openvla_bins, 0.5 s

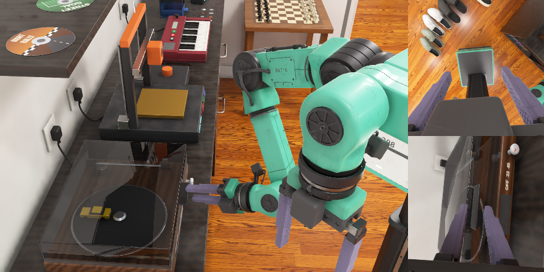R -24 143 1112, -80 2 60, 42 74 52, 26. L 138 160 583, 0 80 60, -66 -45 60, 80. Camera 907, 0 -80 -60

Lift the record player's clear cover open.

110 111 121 131 134 131 82 128 128 128 128 128 128 255
